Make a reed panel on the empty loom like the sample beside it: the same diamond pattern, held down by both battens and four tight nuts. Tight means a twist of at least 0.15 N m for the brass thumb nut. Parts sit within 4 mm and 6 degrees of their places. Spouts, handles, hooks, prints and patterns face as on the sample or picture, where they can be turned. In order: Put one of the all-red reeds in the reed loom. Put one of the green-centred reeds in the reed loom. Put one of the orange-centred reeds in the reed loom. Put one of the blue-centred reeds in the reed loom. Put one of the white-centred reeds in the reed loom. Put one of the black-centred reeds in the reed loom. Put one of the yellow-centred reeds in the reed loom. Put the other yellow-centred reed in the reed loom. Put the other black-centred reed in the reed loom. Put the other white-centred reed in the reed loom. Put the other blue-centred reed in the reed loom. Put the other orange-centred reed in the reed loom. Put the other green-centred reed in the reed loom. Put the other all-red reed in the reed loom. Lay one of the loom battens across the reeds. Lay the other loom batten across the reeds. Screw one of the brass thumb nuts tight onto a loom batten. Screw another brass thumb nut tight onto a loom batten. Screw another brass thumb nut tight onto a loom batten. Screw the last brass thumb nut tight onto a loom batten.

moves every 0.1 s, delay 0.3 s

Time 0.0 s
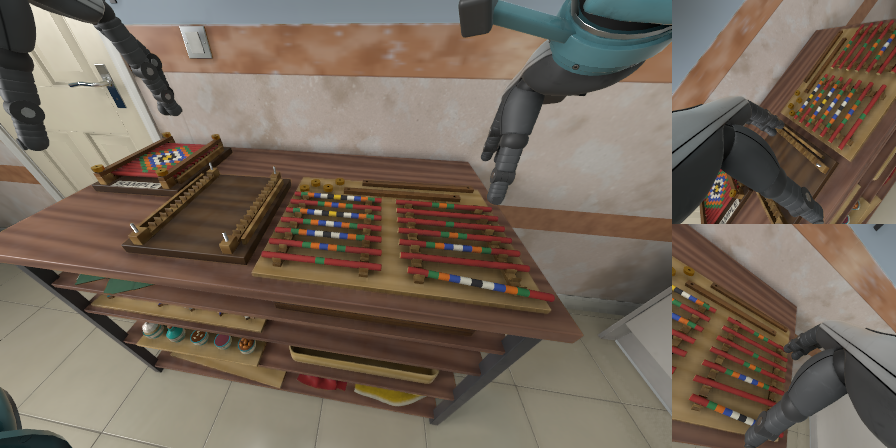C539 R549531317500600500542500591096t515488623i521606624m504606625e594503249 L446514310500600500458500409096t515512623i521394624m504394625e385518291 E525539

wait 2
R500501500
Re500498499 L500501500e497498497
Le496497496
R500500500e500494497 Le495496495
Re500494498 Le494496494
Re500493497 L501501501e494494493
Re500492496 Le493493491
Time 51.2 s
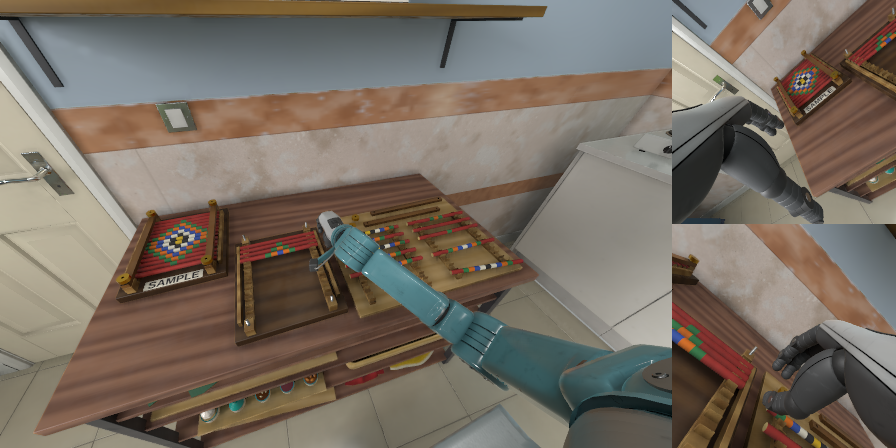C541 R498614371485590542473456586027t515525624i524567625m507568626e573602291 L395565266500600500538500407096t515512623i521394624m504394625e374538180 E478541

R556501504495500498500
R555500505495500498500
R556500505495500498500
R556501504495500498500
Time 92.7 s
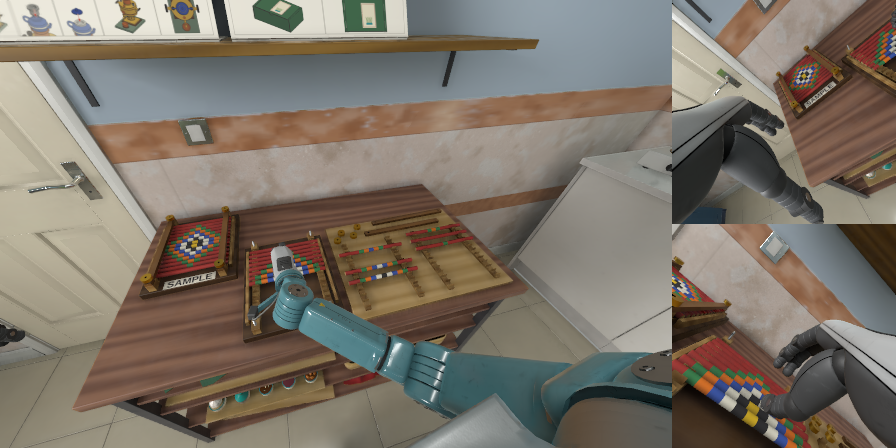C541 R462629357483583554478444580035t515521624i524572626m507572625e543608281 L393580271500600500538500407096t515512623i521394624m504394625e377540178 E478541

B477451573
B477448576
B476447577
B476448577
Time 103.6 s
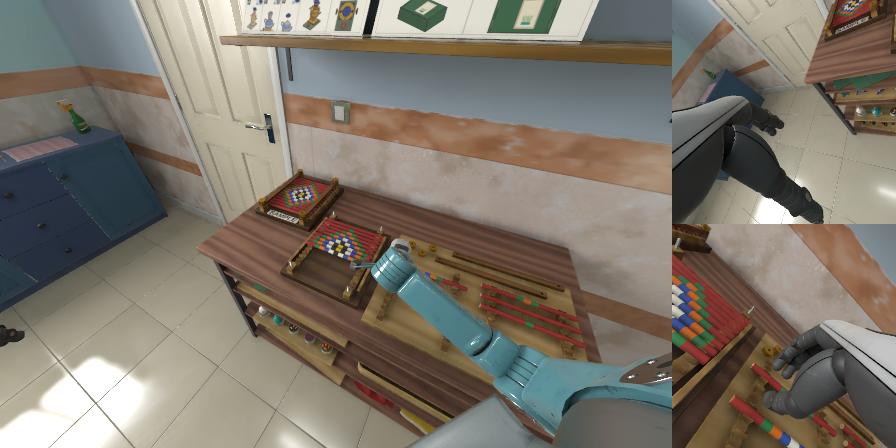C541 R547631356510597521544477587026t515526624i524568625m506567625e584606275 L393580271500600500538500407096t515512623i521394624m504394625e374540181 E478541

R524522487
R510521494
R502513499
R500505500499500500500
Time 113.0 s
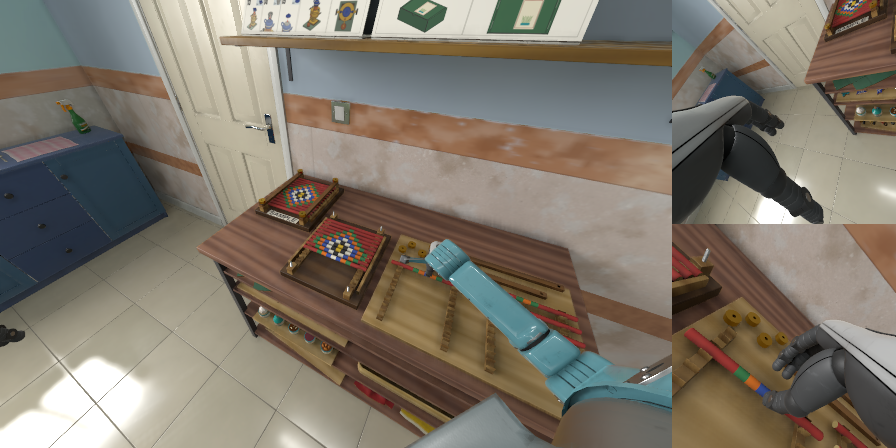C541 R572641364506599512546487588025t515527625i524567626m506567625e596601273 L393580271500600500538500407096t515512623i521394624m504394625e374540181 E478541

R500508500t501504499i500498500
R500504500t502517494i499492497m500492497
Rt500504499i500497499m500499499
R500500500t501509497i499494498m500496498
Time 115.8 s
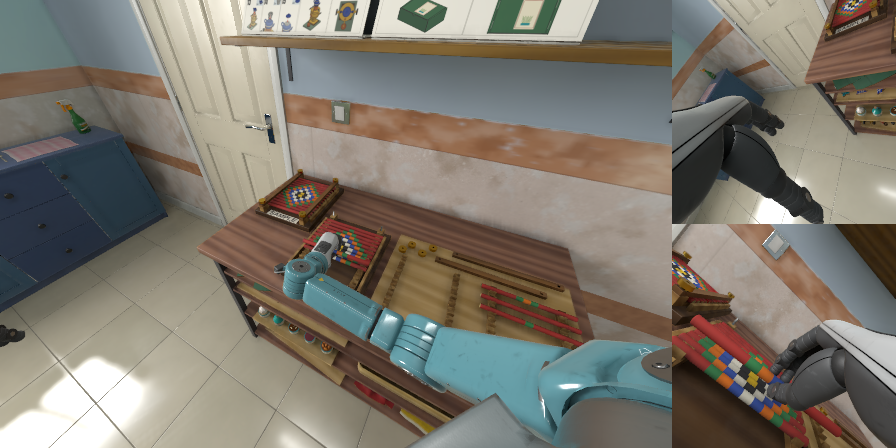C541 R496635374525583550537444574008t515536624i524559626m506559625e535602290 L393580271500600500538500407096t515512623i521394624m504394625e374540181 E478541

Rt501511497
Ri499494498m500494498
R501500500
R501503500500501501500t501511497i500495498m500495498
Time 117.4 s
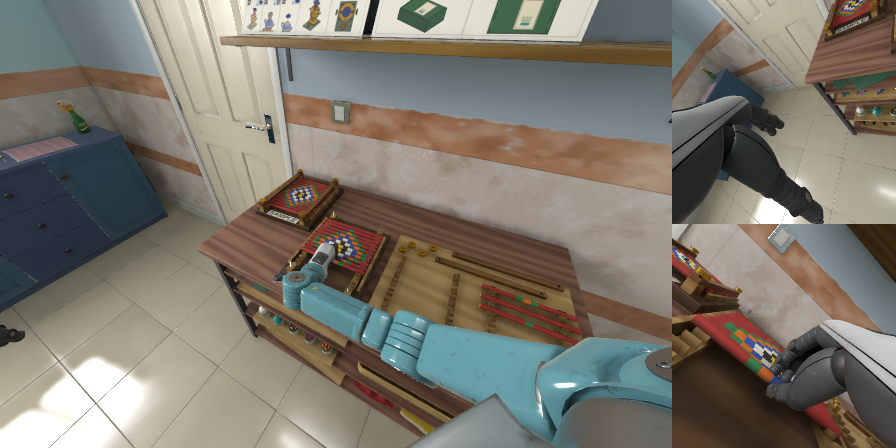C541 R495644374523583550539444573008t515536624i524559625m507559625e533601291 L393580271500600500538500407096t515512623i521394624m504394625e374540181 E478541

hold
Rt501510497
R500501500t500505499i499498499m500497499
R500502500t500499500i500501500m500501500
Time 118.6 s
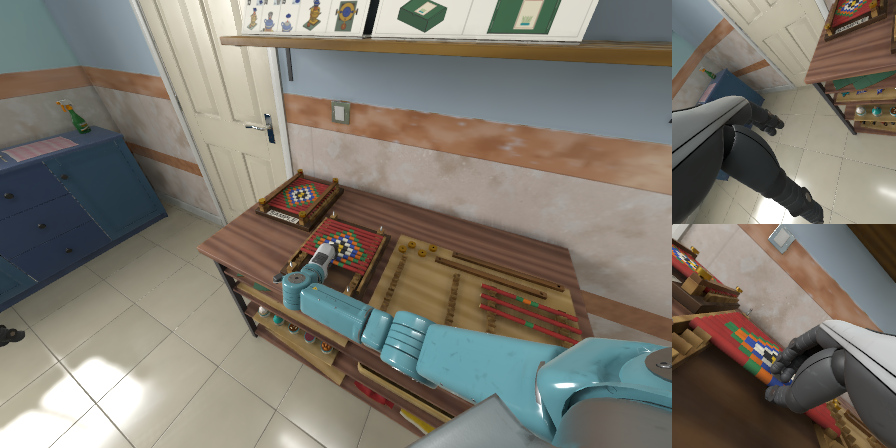C541 R495644374523583550539444573018t515530625i524564625m507563625e533601290 L393580271500600500538500407096t515512623i521394624m504394625e374540181 E478541

Ri500498500m500499500
Rm500497500
R500493500
R500484500
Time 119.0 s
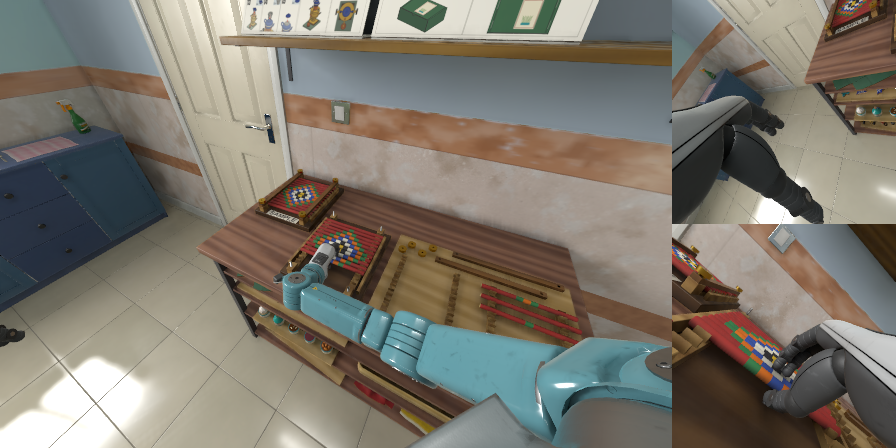C541 R495644374523583550539445573028t515527625i524569625m507571625e533601290 L393580271500600500538500407096t515512623i521394624m504394625e374540181 E478541

R507473499499500500500m500499500
R517465497497500501500
R532470493496500501500
R545483490496500502500
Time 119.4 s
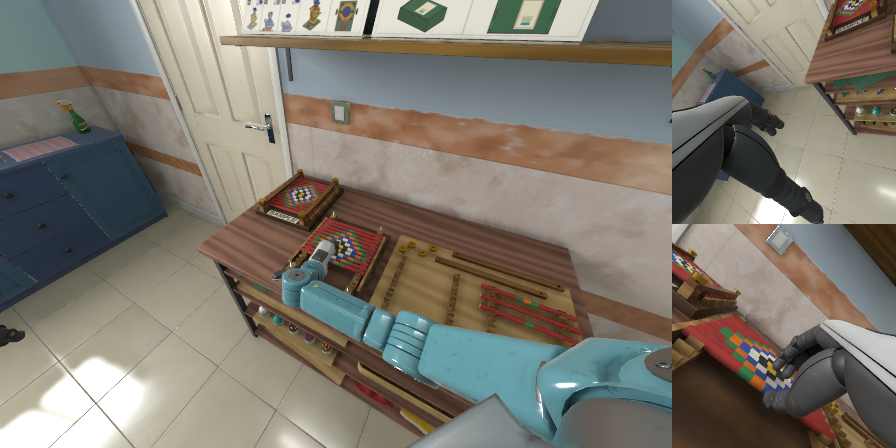C541 R496638374523583550539445574026t515526625i524568625m507568625e536602291 L393580271500600500538500407096t515512623i521394624m504394625e374540181 E478541

R553494488496500502500e551511490
R555499487496501502500e552507488
R555500487496501501500
R555501487495500502500
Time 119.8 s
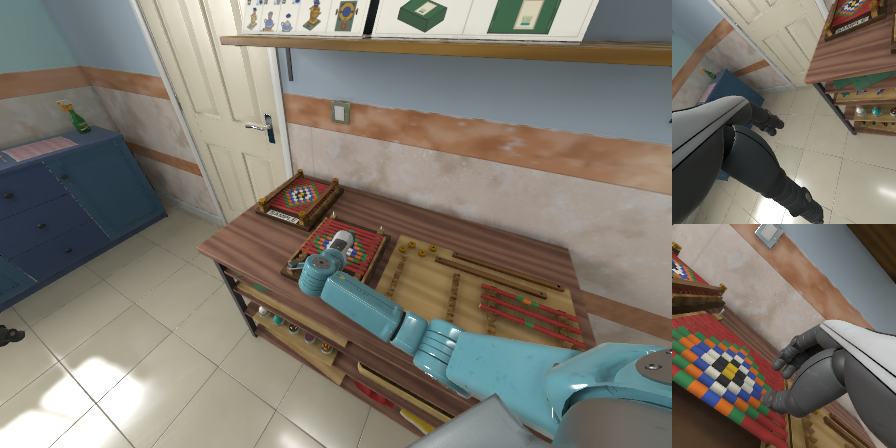C541 R513630370521587545540451577026t515526625i524568625m507568625e554606288 L393580271500600500538500407096t515512623i521394624m504394625e374540181 E478541

R555501487495500502500
R555500488496500502500
R555500488495501502500e549488484
R555501487495501502500e550484484
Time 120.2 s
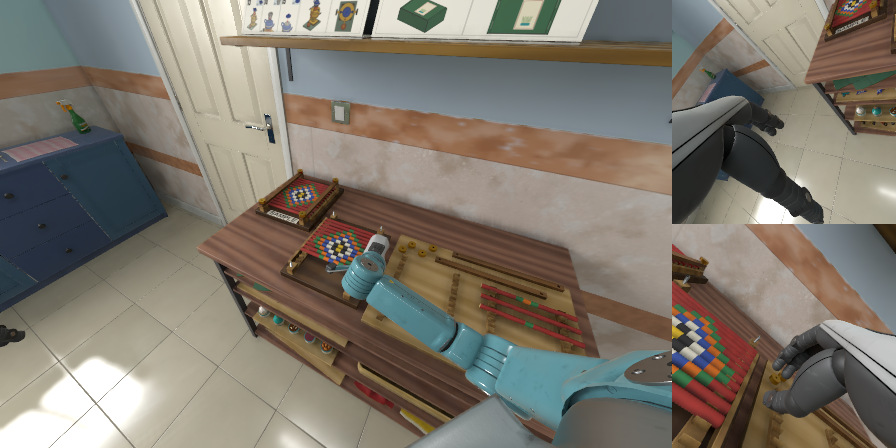C541 R536630364518590539542457580026t515526625i524568625m507568625e575607281 L393580271500600500538500407096t515512623i521394624m504394625e374540181 E478541

R555501487495501501500e548480481
R555501487495500501500e546476479
R555500488496500502500e545472478
R555501487496500502500e543468478
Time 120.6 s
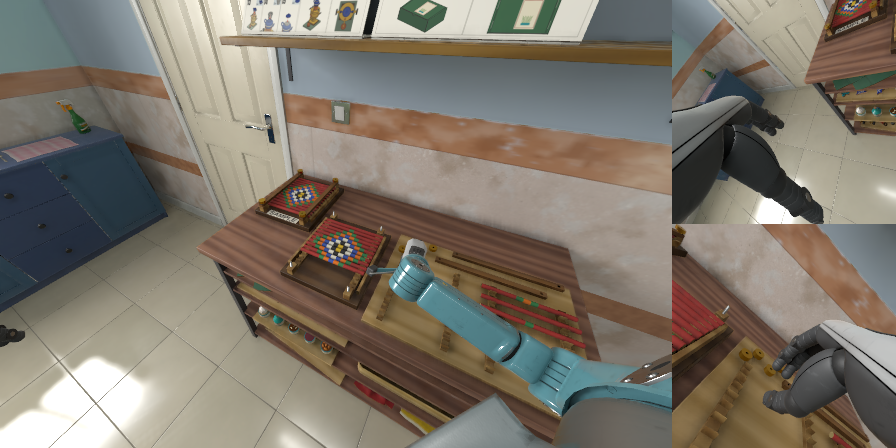C541 R559630359516593533543464583026t515526625i524568625m507568625e596601274 L393580271500600500538500407096t515512623i521394624m504394625e374540181 E478541

R555501487495501502500
R555500487495501502500
R555500487495500502500
R555500488496500502500
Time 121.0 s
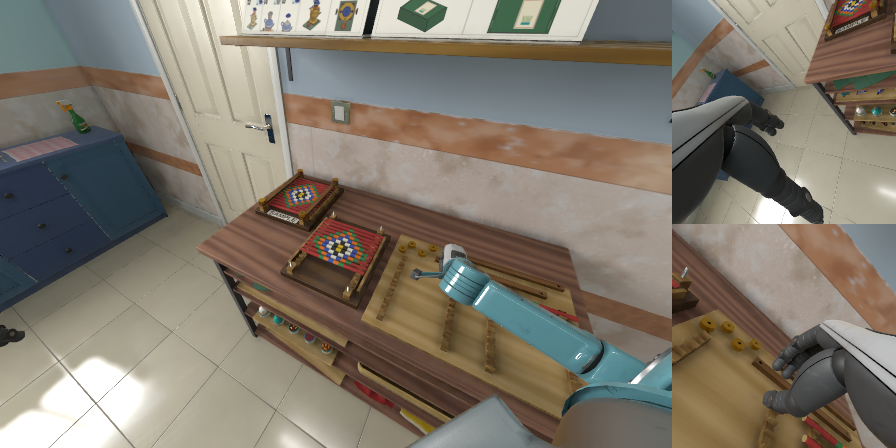C541 R582630353513596527544470585026t515526625i524568625m507568625e614588264 L393580271500600500538500407096t515512623i521394624m504394625e374540181 E478541

R555500488496500501500
R556501487495501501500
R556501487495501502500e511476478
R555501487496501502500e506484480
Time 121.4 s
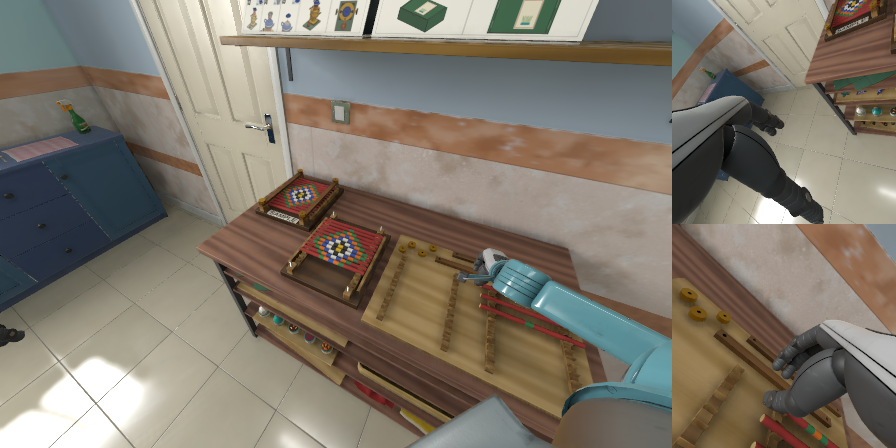C541 R604631348510597520545477587026t515526625i524568625m507568625e623575253 L393580271500600500538500407096t515512623i521394624m504394625e374540181 E478541

R552506488496500501500e498501481
R547515489497500501500e496506487
R533521492498500501500e497506496
R516522496e497506501
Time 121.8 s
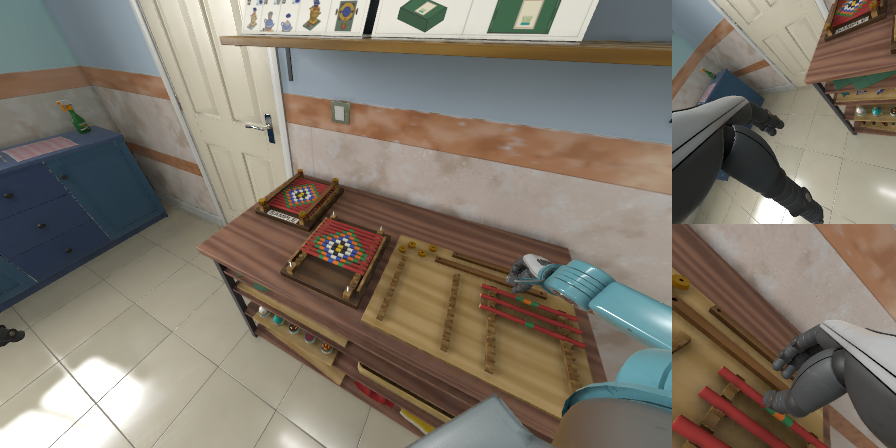C541 R627632343507599514546485588026t515526625i524568625m507568625e626569245 L393580271500600500538500407096t515512623i521394624m504394625e374540181 E478541

R504516499
hold
R500502499
hold
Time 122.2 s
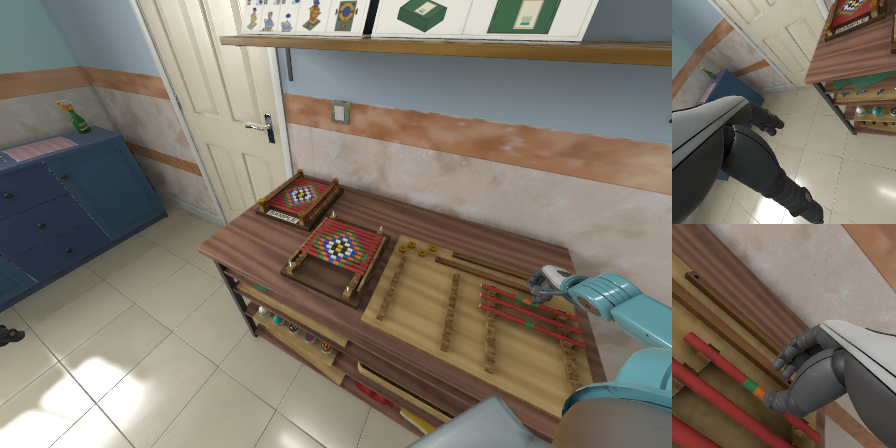C541 R636640341506599512546487588026t515526625i524568625m507568625e624572244 L393580271500600500538500407096t515512623i521394624m504394625e374540181 E478541

R500500500
R500502500t500504500i500497500m500496500
R500510501t500505500i500491500m500495500
R501517501500501499500t500505500i500490500m500495500
R500518501t500505500i500495500m500495500
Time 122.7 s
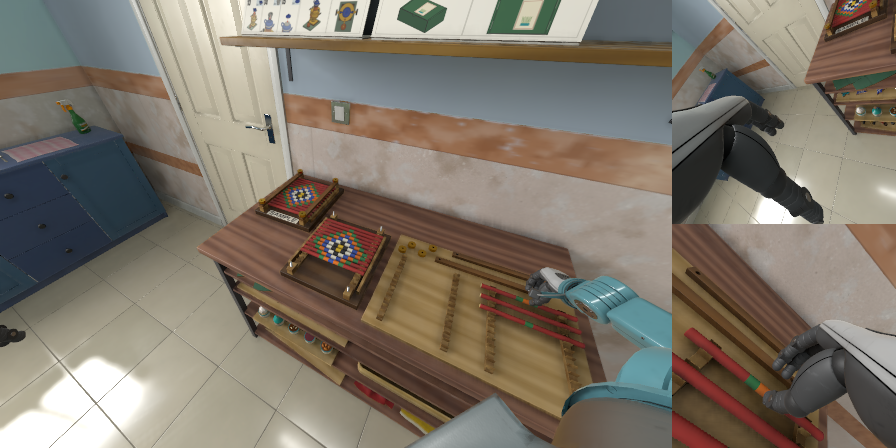C541 R636641341506599512546487588026t515526625i524568625m507568625e624572244 L393580271500600500538500407096t515512623i521394624m504394625e374540181 E478541

R500514500500500500500t500505500i500497500m500495500
R500507500t501506498i499497499m500497499
Rt502518494i498490497m499492496
Rt503525489i497486494m499489494
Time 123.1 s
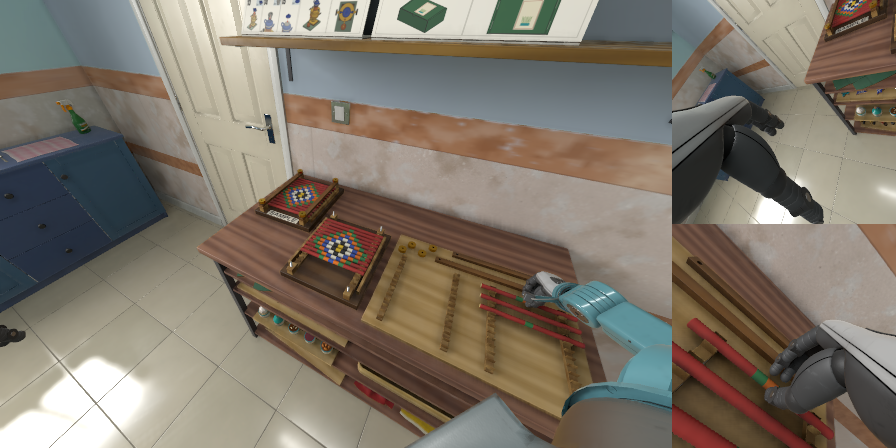C541 R636647341507599512546486588012t515532625i524559625m507561625e622577246 L393580271500600500538500407096t515512623i521394624m504394625e374540181 E478541

R500500500t503525489i497485494
R500498500
R500493500m499489495
R500485500t503523490m499490495
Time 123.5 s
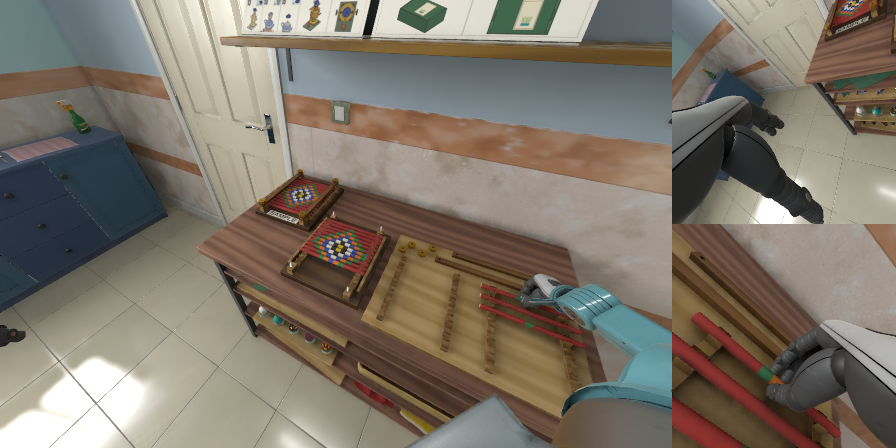C541 R636648341507599512546486588007t515536624i524558625m506559624e622577246 L393580271500600500538500407096t515512623i521394624m504394625e374540181 E478541

R498477500t502521491i497487495
R492465502501500499500t502520492m500491496
R482460504503500499500t502519492e505489493
R466470507504500498500t503519493i498488496e500500498
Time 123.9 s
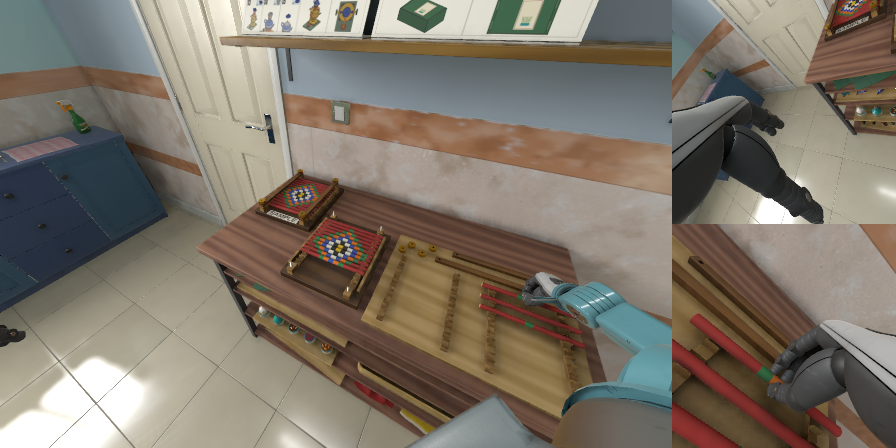C541 R636644341507599512546486588007t515536623i524558625m506559624e624574245 L393580271500600500538500407096t515512623i521394624m504394625e374540181 E478541

R452484510504500497500t503518493m499492497
R445494512504500498500
R444499512504499498500t502517494i499489496
R443500511505499498500t502516494m500493497
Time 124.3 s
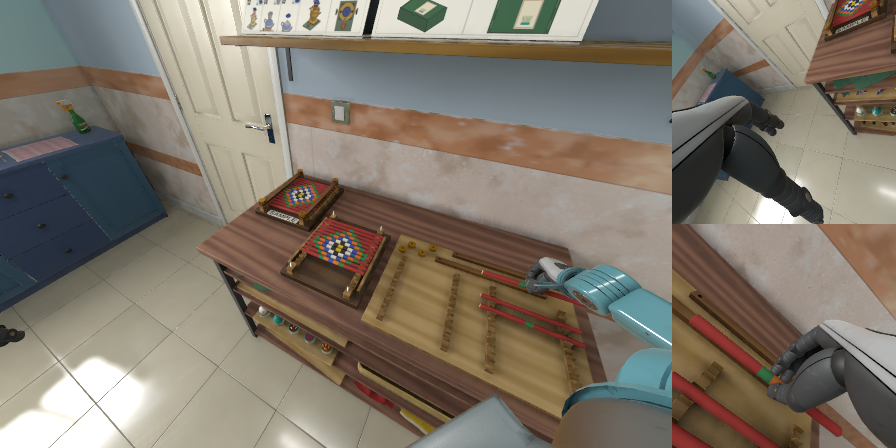C541 R626630343509598516546482587007t515536623i523558625m506559624e623574244 L393580271500600500538500407096t515512623i521394624m504394625e374540181 E478541

R443500511505500498500e484525523
R443501512504500498500t502515495i498490496m500494497
R444501512504499498500
R444501512504499498500
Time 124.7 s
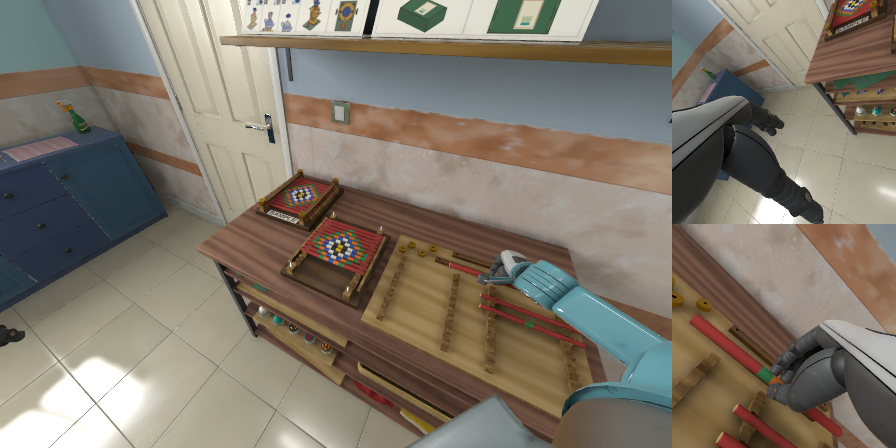C541 R602629348512597523545474586007t515536624i524558625m506559625e617585251 L393580271500600500538500407096t515512623i521394624m504394625e374540181 E478541

R443501511504499498500
R443501511505499498500
R443501511505500498500t502517494e458525524
R443501512504500498500e456521524
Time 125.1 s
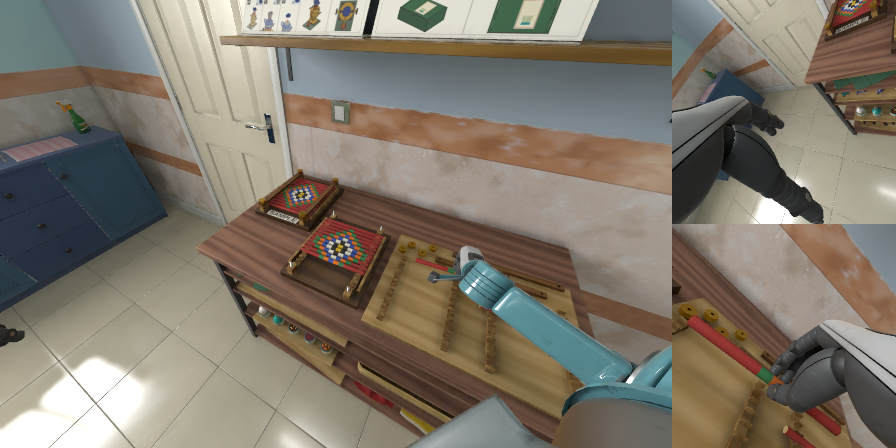C541 R579629353515595528543468584008t514535624i523557625m506559625e605597262 L393580271500600500538500407096t515512623i521394624m504394625e374540181 E478541

R443500512504499498500e454518522
R443501512505499498500e453515520
R443501511505499498500e452512519
R444500511504499498500t503518494i498490496m500493497e451508518
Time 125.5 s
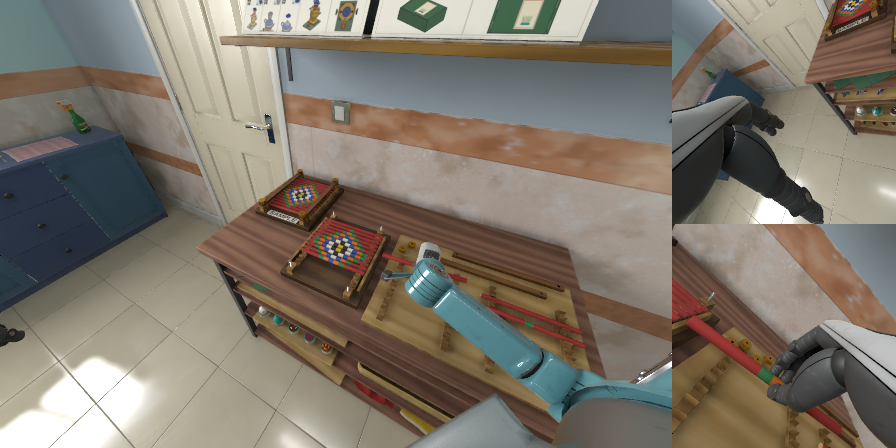C541 R555630358519592535542461582008t514535624i523557625m506559625e587606271 L393580271500600500538500407096t515512623i521394624m504394625e374540181 E478541

R444500511504499498500e451504517
R444501512505500498500e451499517
R443501512505500498500
R443501511505499498500t503516494i499490496
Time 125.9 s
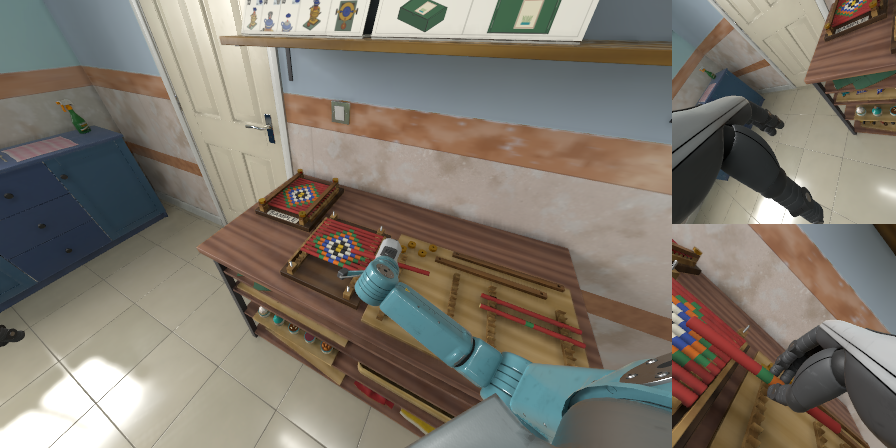C541 R532629363521589541540454579008t514535624i523558625m506559625e566610279 L393580271500600500538500407096t515512623i521394624m504394625e374540181 E478541

R445503510504499499500
R450511510504499499500
R458519509t502515494m499494497e462484514
R476523505501500499500e478487513
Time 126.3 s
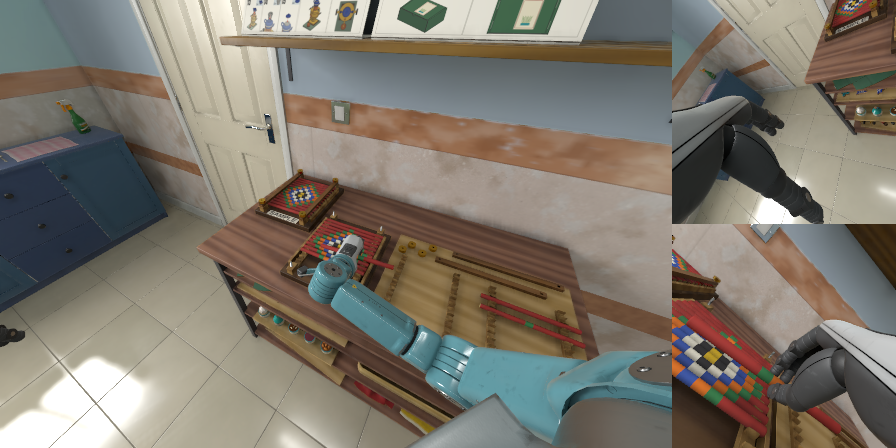C541 R508630367524585547538447576008t514535624i524557625m507559625e545607285 L393580271500600500538500407096t515512623i521394624m504394625e374540181 E478541

R491520502t503516494m499493497e490493507
R499513500t503519493i498490496m500492496
Rt504522491i497488495m500491495
Rm500491496
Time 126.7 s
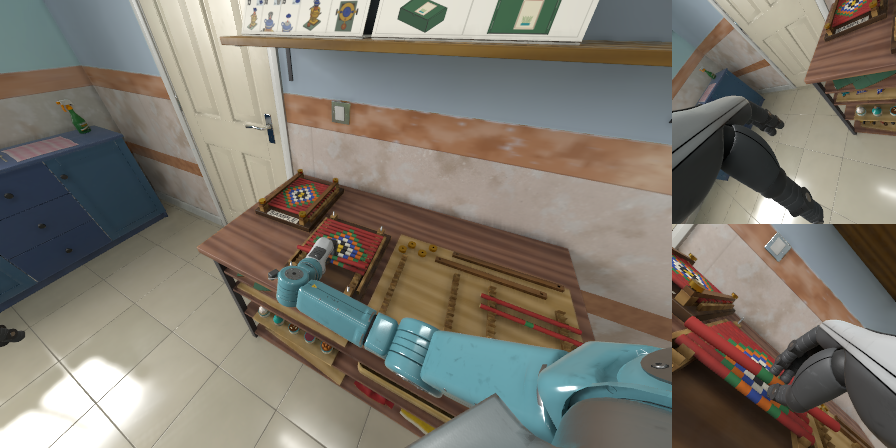C541 R494637370526583550537444574008t514535624i524557625m506559625e534602289 L393580271500600500538500407096t515512623i521394624m504394625e374540181 E478541

Rt504523491i497487495m499490496
R501500500t504523491i498486495
hold
R500501500501501501500t504521492i498488495m499491496
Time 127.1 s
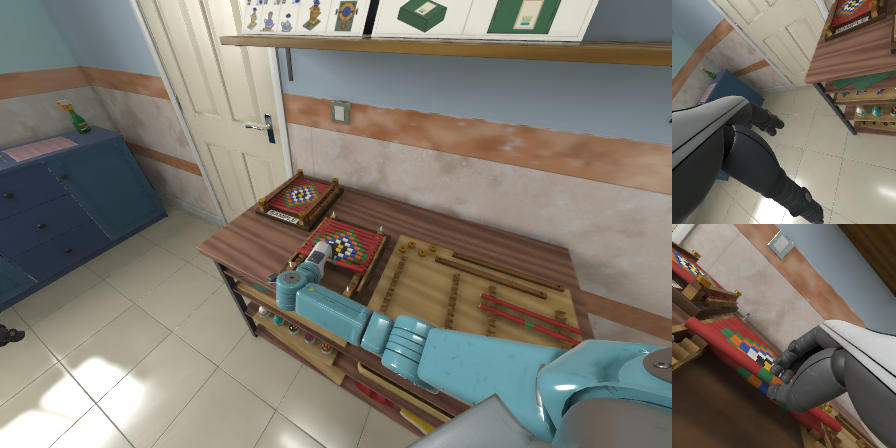C541 R494639370525583550537444574007t514535623i523557625m507559624e534602289 L393580271500600500538500407096t515512623i521394624m504394625e374540181 E478541

R500506499502503503500t503519493i497489495m499492496
R499511498502505504500t503516495i497491496m500493497e493496502
R500512498t503515495m500494497e494495504
R500510500i498491497e497497503
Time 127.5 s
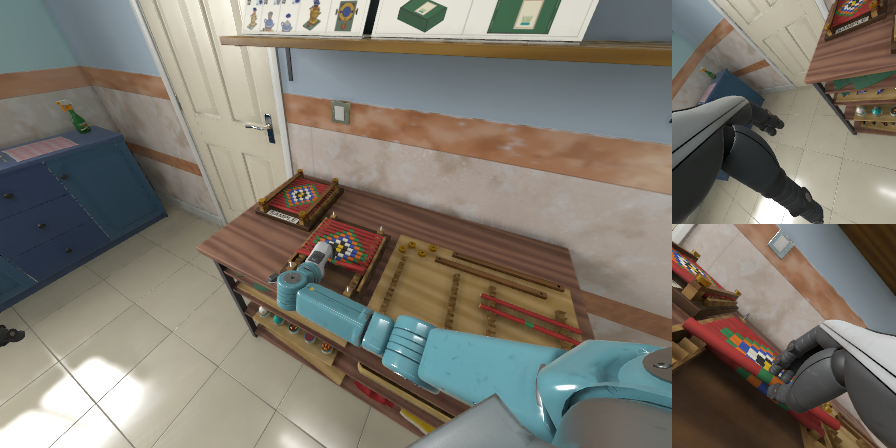C541 R494639370525583550538444573007t514535624i525557625m506559625e533602289 L393580271500600500538500407096t515512623i521394624m504394625e374540181 E478541

Re499499501
R500502500
Rt503516495i498490496
hold
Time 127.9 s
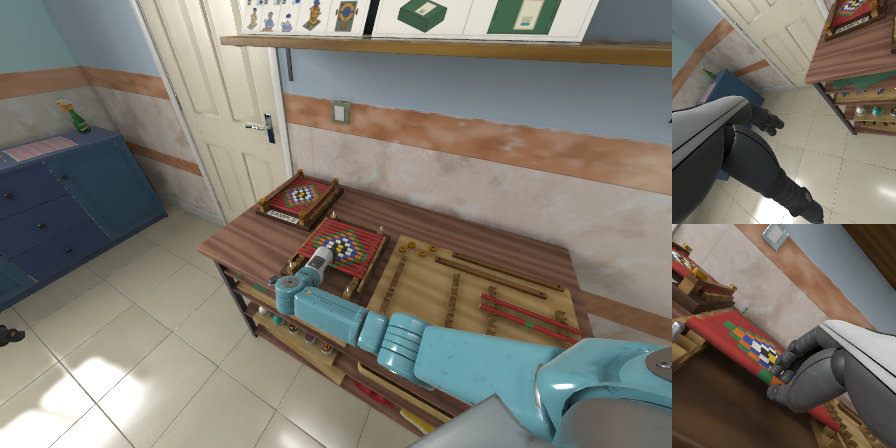C541 R493644370525583550543444571008t514535624i523557625m506558625e531600290 L393580271500600500538500407096t515512623i521394624m504394625e374540181 E478541

hold
hold
Rt503514496i499492497m500495498
Rt501506498i500497499m500498499
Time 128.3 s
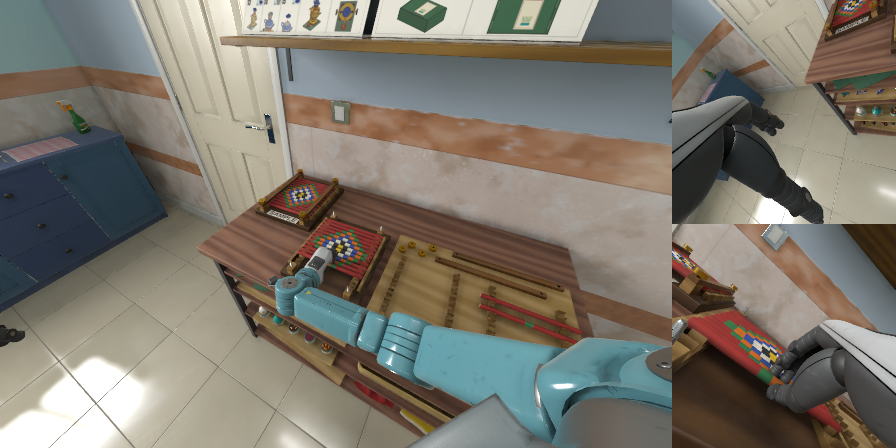C541 R493644370524583550543444571008t514535624i523557625m506558625e531600290 L393580271500600500538500407096t515512623i521394624m504394625e374540181 E478541

Rt500499500i500501500m500501500e502499503
Rt500499500
Rt500499500i499502500m500502500
Rt500499500i500503500m500503500
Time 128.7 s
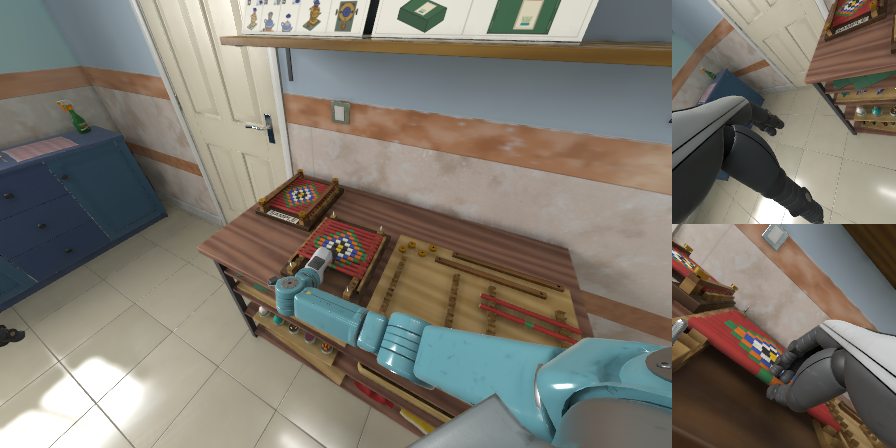C541 R493644370524583550543444571009t514534624i524557625m506559625e531600290 L393580271500600500538500407096t515512623i521394624m504394625e374540181 E478541

Rt500496499i500506500m500505500
Rt501493499i500511500m500506500
Rt501495500i501512501m500506501
Ri501511501m500505501
